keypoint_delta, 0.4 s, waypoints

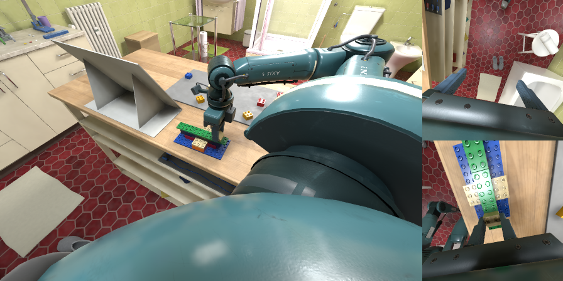R 23 390 365, 0 100 0, 43 0 90, 31. L -592 144 134, 0 100 0, -46 0 -89, 110. Base. Head -48 49. Camera 462, 0 76 65, 100 0 0

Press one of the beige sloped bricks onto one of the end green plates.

R501506499513500527487500472 L500500500499500501501500500 B500500500 E504500
